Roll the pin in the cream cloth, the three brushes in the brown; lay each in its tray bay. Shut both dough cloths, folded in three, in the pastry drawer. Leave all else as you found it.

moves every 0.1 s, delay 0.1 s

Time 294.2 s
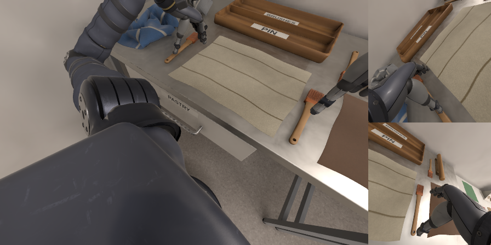C560 R577554297500600500584500554096t515488623i521606624m504606625r487607622l472604602e606517221 L507574371500600500416500447096t515512623i521394624m504394625r487393622l472396602e425573344 E558560

hold
E490493
E465476
E432454
E403435
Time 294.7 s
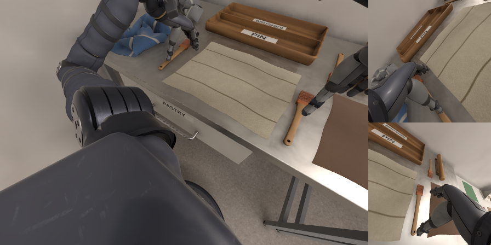C557 R571555302500600500580500560096t515488623i521606624m504606625r487607622l472604602e607518229 L496575370500600500420500440096t515512623i521394624m504394625r487393622l472396602e416574336 E553557

E389425
E394428
E417443
E451466
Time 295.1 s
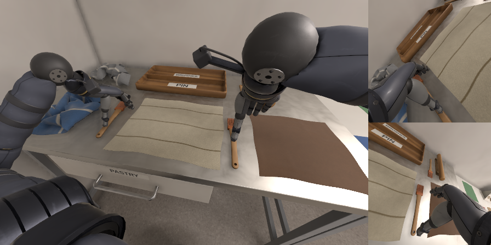C539 R534561321500600500546500589096t515488623i521606624m504606625r487607622l472604602e598524271 L437580350500600500454500411096t515512623i521394624m504394625r487393622l472396602e380580284 E527539

hold
hold
hold
hold
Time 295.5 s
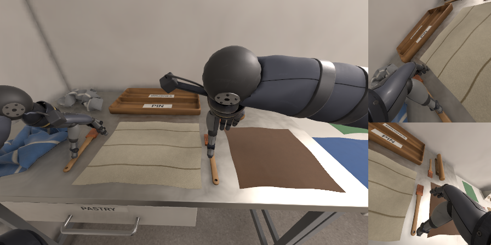C534 R523563324500600500535500594096t515488623i521606624m504606625r487607622l472604602e592526281 L423582340500600500465500406096t515512623i521394624m504394625r487393622l472396602e374582268 E520534

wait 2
E496500
E480499
E452496
E420493
E389491
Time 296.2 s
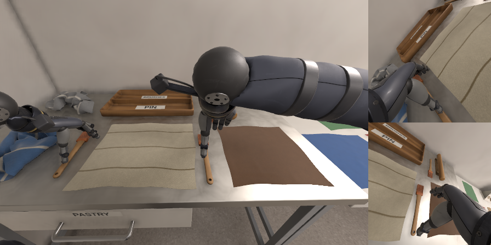C534 R515563325500600500527500596096t515488623i521606624m504606625r487607622l472604602e588526288 L414582334500600500473500404096t515512623i521394624m504394625r487393622l472396602e371582258 E516534

E366489
E353488
E352488
E361489
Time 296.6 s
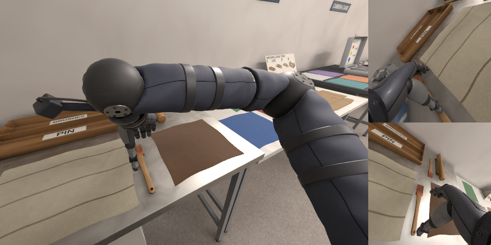C532 R464564318500600500474500597096t515488623i521606624m504606625r487607622l472604602e546527323 L373583274500600500526500403096t515512623i521394624m504394625r487393622l472396602e374583187 E485532

E382491
E411493
E446496
hold
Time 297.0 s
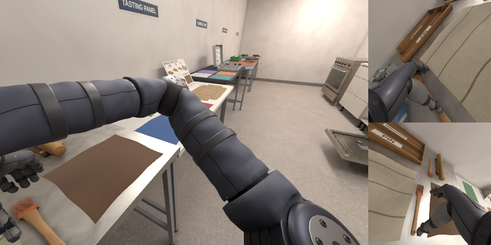C529 R423565285500600500428500569096t515488623i521606624m504606625r487607622l472604602e490528331 L368584200500600500572500431096t515512623i521394624m504394625r487393622l472396602e414584126 E454529

hold
hold
hold
hold
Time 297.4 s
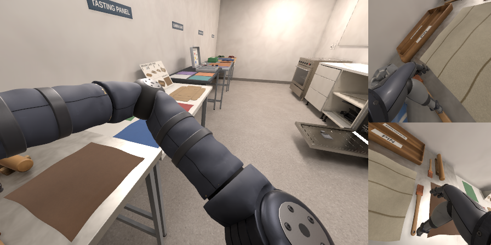C529 R418565277500600500422500562096t515488623i521606624m504606625r487607622l472604602e480528330 L371584188500600500578500438096t515512623i521394624m504394625r487393622l472396602e424584118 E448529

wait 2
R500498500 L500498500
R500494500e500494500 L500494500e500494500
R500490500e500489500 L500489500e501489500
R501486500e500485500 L501486500e501485500
R501482500e500483500 L501483500e500483500
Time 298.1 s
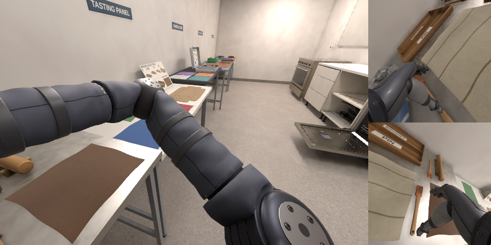C529 R418565277500600500422500562096t515488623i521606624m504606625r487607622l472604602e480528330 L371584187500600500578500438096t515512623i521394624m504394625r487393622l472396602e424584118 E448529

R500478500e500480500 L500478500e499480500
R500475500e500477499 L500474500e497477501
R500475500e501477499 L500475500e498477500
R500479500e500480500 L500480500e500480500
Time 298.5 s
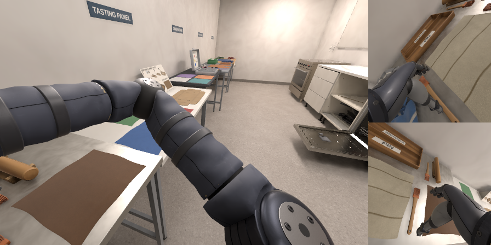C529 R418564277500600500422500562096t515488623i521606624m504606625r487607622l472604602e480527330 L371583187500600500578500438096t515512623i521394624m504394625r487393622l472396602e423583119 E448529

R500480500e500480500 L500480500e500480500
R500481500e500480501 L500481501e500480500
R501481500e500480501 L500481500e501480500
R501478500e500479500 L501478500e500479500
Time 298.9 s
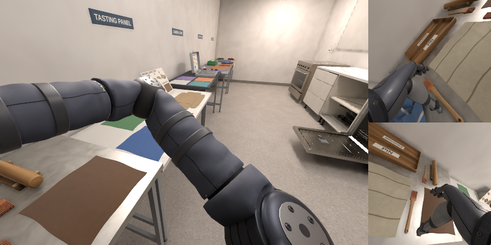C529 R418563277500600500422500562096t515488623i521606624m504606625r487607622l472604602e481527329 L371583188500600500578500438096t515512623i521394624m504394625r487393622l472396602e423583119 E448529

R500478501e500479500 L501478500e500479500
R500479500e500479500 L500479500e500479500
R500481500e500479500 L500480500e500480500
R500479500e500479500 L500479500e500479500
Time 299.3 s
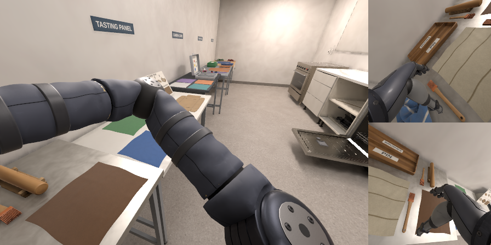C529 R418563277500600500422500562096t515488623i521606624m504606625r487607622l472604602e480527330 L371583187500600500578500438096t515512623i521394624m504394625r487393622l472396602e423583119 E448529

R500478500e500479500 L500478500e500478500
R501479500e500479500 L500479500e500479500
R501480500e500480500 L500479500e500480500
R500480500e500480500 L500480500e500480500
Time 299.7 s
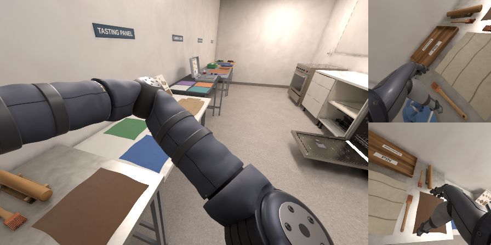C529 R418563277500600500422500562096t515488623i521606624m504606625r487607622l472604602e480527330 L371583187500600500578500438096t515512623i521394624m504394625r487393622l472396602e423583119 E448529

R500480500e500480500 L500480501e500480500
R500479500e500480500 L501480501e500480500
R500481500e500481500 L501481500e501481500
R500482500e500481500 L500481500e501481500
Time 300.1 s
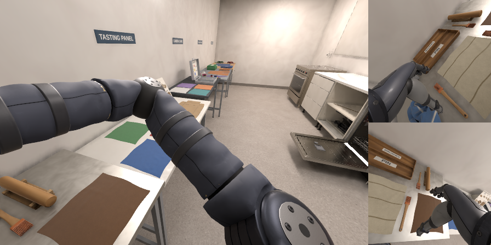C529 R418563277500600500422500562096t515488623i521606624m504606625r487607622l472604602e481527330 L371583188500600500578500438096t515512623i521394624m504394625r487393622l472396602e423583119 E448529

R500480500e500480500 L500480500e500480500
R500479500e500480500 L500479500e500480500
R501479500e500479500 L500479500e500480500
R501479501e501479500 L500479500e500479500
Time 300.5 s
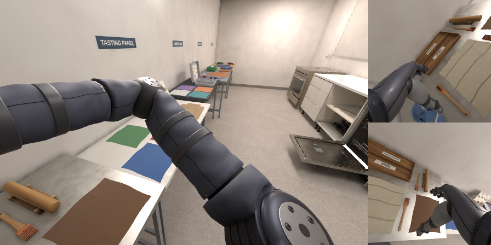C529 R418563277500600500422500562096t515488623i521606624m504606625r487607622l472604602e480527329 L371583188500600500578500438096t515512623i521394624m504394625r487393622l472396602e423583119 E448529

R500481501e500480500 L500481500e501480500
R500482500e500481501 L501482500e502481500
R500485500e499482501 L501485500e503482499
R500489500e500486501 L500489500e502486499
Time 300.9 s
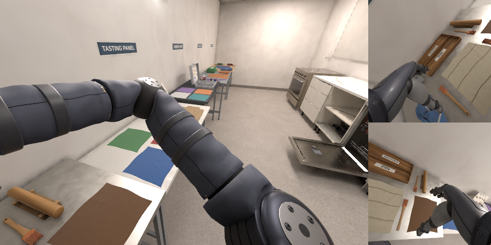C529 R418564277500600500422500562096t515488623i521606624m504606625r487607622l472604602e480527330 L371583187500600500578500438096t515512623i521394624m504394625r487393622l472396602e423583119 E448529

R500493500e500492500 L500493500e501492500
R500496500 L500496500
hold
hold
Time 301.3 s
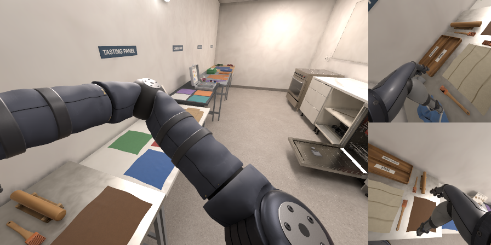C529 R418565277500600500422500562096t515488623i521606624m504606625r487607622l472604602e480528330 L371585187500600500578500438096t515512623i521394624m504394625r487393622l472396602e424584118 E448529

B500500504
B500500517
B500500534
L500500498 B500500550
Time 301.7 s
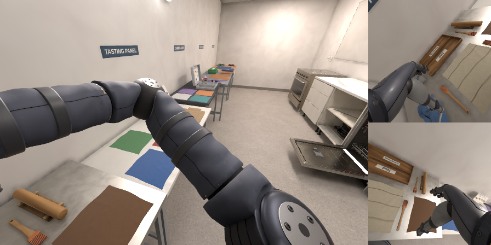C529 R418565277500600500422500562096t515488623i521606624m504606625r487607622l472604602e480528329 L371584187500600500578500438096t515512623i521394624m504394625r487393622l472396602e424584118 E448529

R499500497 B500500560
L500500497 B500500564
B500500562
B500500555
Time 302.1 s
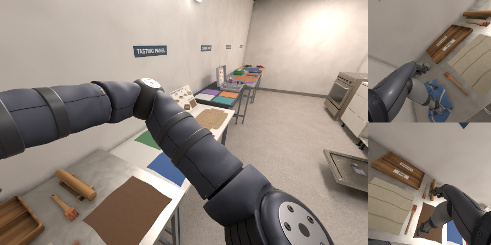C529 R418565277500600500422500562096t515488623i521606624m504606625r487607622l472604602e480528330 L371584187500600500578500438096t515512623i521394624m504394625r487393622l472396602e424584119 E448529

B500500543
B500500527
L500500502 B500500511
R501499502 L500500503
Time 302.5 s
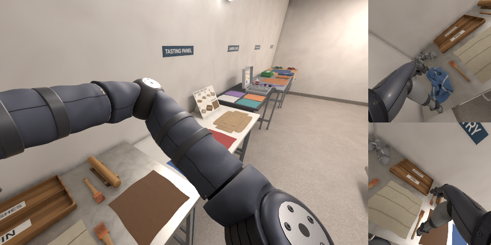C529 R418565277501600500422500562096t515488623i521606624m504606625r487607622l472604602e480528330 L371584187500600500578500438096t515512623i521394624m504394625r487393622l472396602e424584119 E448529

hold
hold
hold
hold
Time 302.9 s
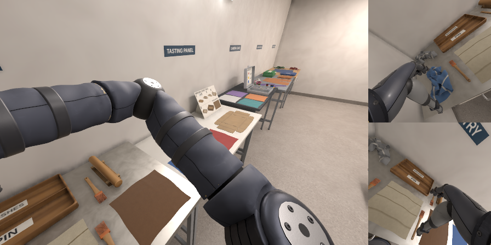C529 R418565277500600500422500562096t515488623i521606624m504606625r487607622l472604602e480528329 L371584187500600500578500438096t515512623i521394624m504394625r487393622l472396602e424584118 E448529

R500500500
hold
hold
hold
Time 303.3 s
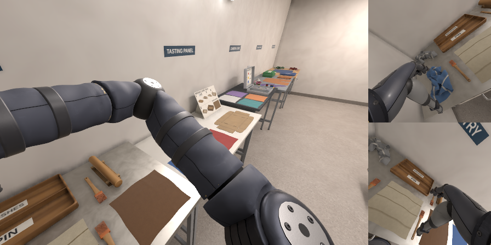C529 R418565277500600500422500562096t515488623i521606624m504606625r487607622l472604602e480528330 L371584187500600500578500438096t515512623i521394624m504394625r487393622l472396602e424584118 E448529

E503501
E519507
E549519
E583532
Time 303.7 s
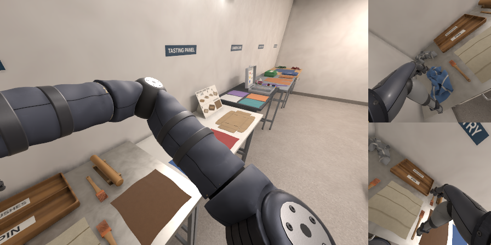C529 R419565279500600500423500564096t515488623i521606624m504606625r487607622l472604602e483528330 L370584190500600500577500436096t515512623i521394624m504394625r487393622l472396602e422584120 E450529

E612543
E628550
E629550
E615545
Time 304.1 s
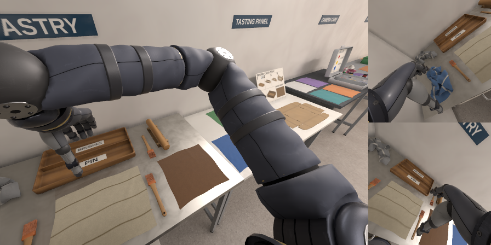C539 R448561310500600500456500590096t515488623i521606624m504606625r487607622l472604602e526524331 L366581249500600500544500410096t515512623i521394624m504394625r487393622l472396602e385580164 E474539

E587534
E552520
hold
hold
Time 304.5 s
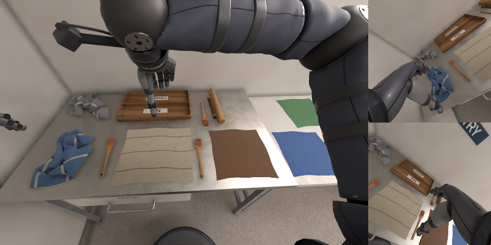C548 R486558327500600500497500600096t515488623i521606624m504606625r487607622l472604602e566521313 L387577305500600500503500400096t515512623i521394624m504394625r487393622l472396602e368577220 E498548

hold
hold
hold
hold
B502500500
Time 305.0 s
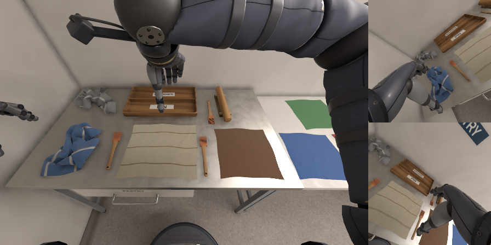C549 R489558328500600500500500600096t515488623i521606624m504606625r487607622l472604602e569520312 L389577309500600500500500400096t515512623i521394624m504394625r487393622l472396602e368577224 E500549

B511500500
B526500500
B539500500
B545500500
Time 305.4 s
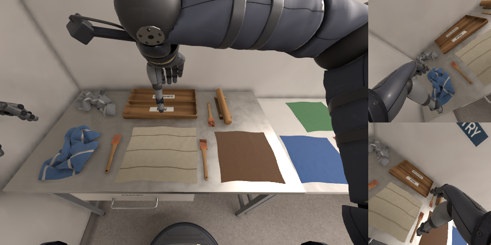C548 R489557328500600501500499600096t515488623i521606624m504606625r487607622l472604602e569521312 L389577309500600501500501400096t515512623i521394624m504394625r487393622l472396602e368577224 E500549

B541500500
B528500500
hold
hold
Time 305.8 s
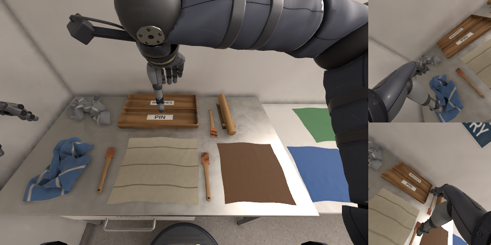C549 R489559327500600499500501600096t515488623i521606624m504606625r487607622l472604602e569520307 L389578308500600499500499400096t515512623i521394624m504394625r487393622l472396602e368576220 E500549

R501496488 L501497489 B500500500
R500498495
R498504506498500502500
R494507508496500505500
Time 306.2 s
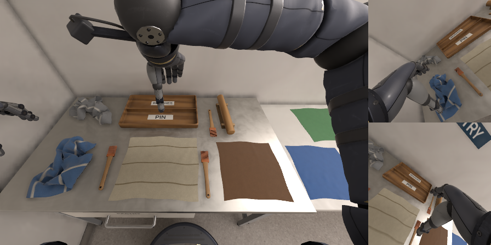C548 R488557328500600500500500600096t515488623i521606624m504606625r487607622l472604602e568521314 L389577309500600501500501400096t515512623i521394624m504394625r487393622l472396602e368577226 E500549

R490505500495501508500
R486503491494501511500
R483504489493502514500e503512504 L500498495
R480506492490503517500e504516505
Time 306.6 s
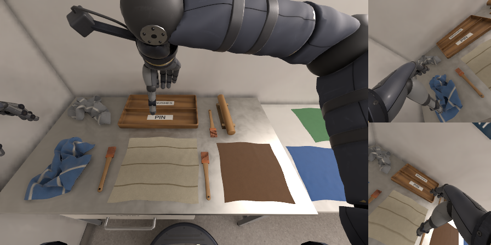C549 R483560326486599491500509600096t515488623i521606624m504606625r487607622l472604602e569525314 L389577309500600500500500400096t515512623i521394624m504394625r487393622l472396602e368576225 E500549

R476507494487503520500e504521506
R474504493484504523500e505524506
R473499490482506526500e506526505
R472495488479507528500e505530505
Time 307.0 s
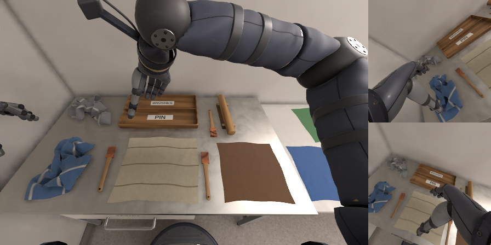C549 R471561321455585473500530595096t515488623i521606624m504606625r487607622l472604602e570533315 L389577309500600500500500400096t515512623i521394624m504394625r487393622l472396602e368576223 E500549

R472490488476508529500e506531504
R474485492472510531500e506533502
R478480497468511532500e507539501 Le500500500
R483474502465512533500e508540499
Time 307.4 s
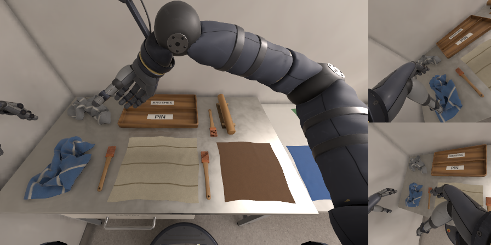C549 R457553317420542457491563577096t515488623i521606624m504606625r487607622l472604602e572545317 L389576309500600500500500400096t515512623i521394624m504394625r487393622l472396602e368576225 E500549

R489470508462512534500e506541497
R497469514459512534500e507546494
R506467524456512535500e507546491
R516468534454512536500e508545487
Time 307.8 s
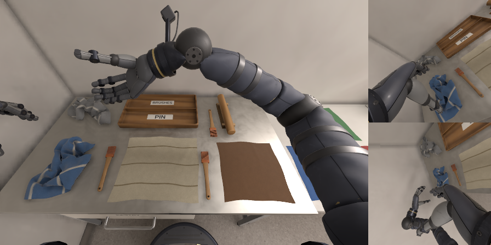C549 R453538322409472470462586534096t515488623i521606624m504606625r487607622l472604602e575565316 L389577309500600500500500400096t515512623i521394624m504394625r487393622l472396602e368577224 E500549

R527475543452511537500e508547484
R538482550451510538500
R549493557451509539500
R560505560452509541500
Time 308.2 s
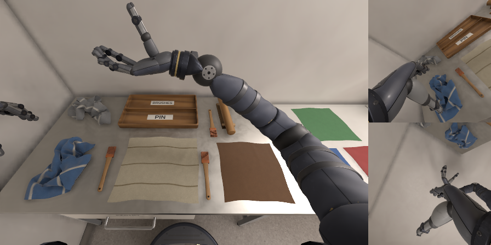C549 R467526344440424525420559486096t515488623i521606624m504606625r487607622l472604602e579584309 L389577309500600500500500400096t515512623i521394624m504394625r487393622l472396602e368576224 E500549

R569520561453509544500
R577533558456509546500e505545465
R583548552459510547500e504542462
R588560543463511548500e506536461
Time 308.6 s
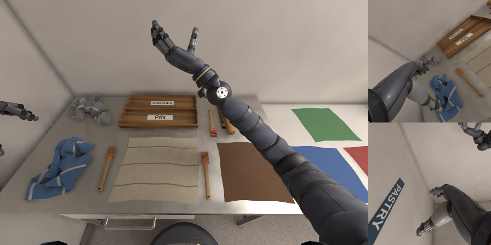C549 R501537373496441581403483482096t515488623i521606624m504606625r487607622l472604602e583603297 L389577309500600500500500400096t515512623i521394624m504394625r487393622l472396602e368576224 E500549

R590570533467513548500e506532460
R588573521473516548500e504527462
R582569511479518548500e499522469
R572558505484520547500e492516479
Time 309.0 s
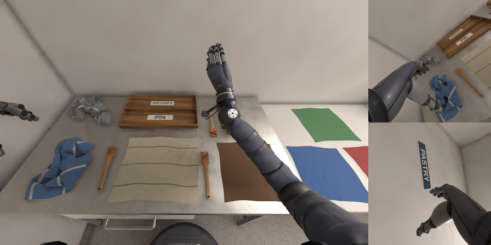C549 R542570386538498592441422522096t515488623i521606624m504606625r487607622l472604602e586617280 L389577309500600500500500400096t515512623i521394624m504394625r487393622l472396602e368577224 E500549

R561545503489521545500e486510492
R550534502493521543500e482505503
R540527502496522541500e479501511
R531523501497522539500e478497516
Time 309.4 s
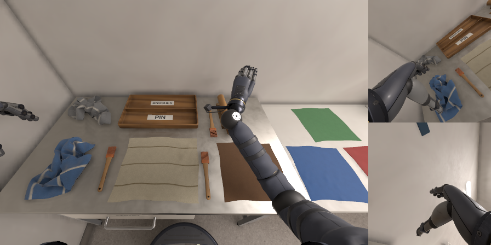C549 R568590387550542576512410542096t515488623i521606624m504606625r487607622l472604602e582622274 L389577309500600500500500400096t515512623i521394624m504394625r487393622l472396602e368576224 E500549

R522520499498521536500e478495518
R514520496497520534500e480494518
R508519494497519531500e481492517
R502519493496517528500e482492515
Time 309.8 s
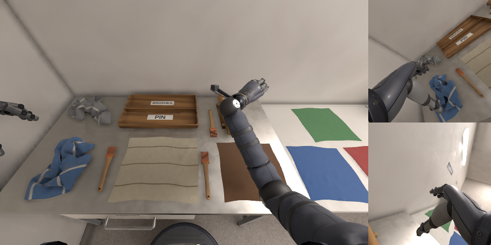C549 R577601385540571559568435533096t515488623i521606624m504606625r487607622l472604602e573620281 L389577309500600500500500400096t515512623i521394624m504394625r487393622l472396602e368576224 E500549

R497518491496516525500e483492514
R493516491495515523500e484492513
R490513491495513520500e485492513
R486510492495511518500e486492512
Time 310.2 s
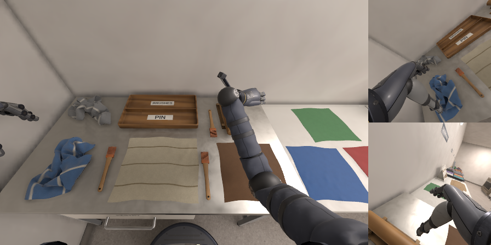C549 R575610380522586546593467516096t515488623i521606624m504606625r487607622l472604602e566617287 L389577309500600500500500400096t515512623i521394624m504394625r487393622l472396602e368577224 E500549

R484507493495510516500e487492511
R484505494495508514500e488492510
R485503495495506512500e489493508
R487501496496504509500e491494506
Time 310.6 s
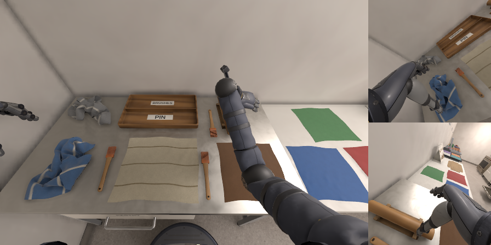C549 R567613377507592538599491504096t515488623i521606624m504606625r487607622l472604602e560614291 L389577309500600500500500400096t515512623i521394624m504394625r487393622l472396602e368576224 E500549

R489500497498502507500e494496504
R494500498498501504500
R497500499499501502500
hold
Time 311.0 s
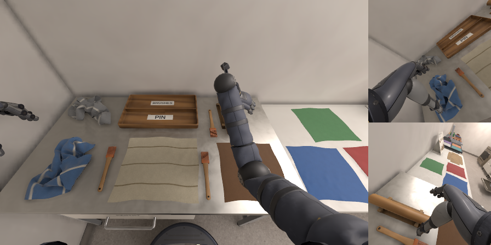C549 R563614376500594534600500501096t515488623i521606624m504606625r487607622l472604602e557612293 L389577309500600500500500400096t515512623i521394624m504394625r487393622l472396602e368576224 E500549

hold
R501500501t500501500i500499500m500499500r500499500
R501502505t500509501i500491501m500491500r500491500l500493504
R500506511t500511501i500487501m500488500r500488500l500491505
R500511517500499500500t500510501i500488501m500488500r500488500l501491504
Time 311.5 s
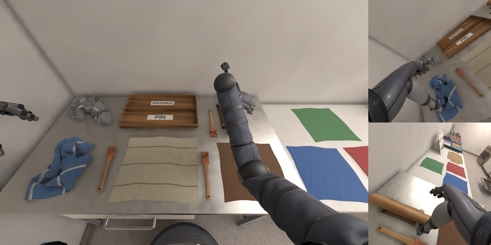C549 R563614377500594534600500500096t515491624i521602625m504604625r488604622l472603603e557611294 L389577309500600500500500400096t515512623i521394624m504394625r487393622l472396602e368576224 E500549

R500514522t500506500i500495500m500495500r500495500l501496502
R500516522i500501500m499500500r500496500l500497501
R500517520t500508501i500497500m500498500l500498501
R500518518t500502500i500498500m500497500l500499500
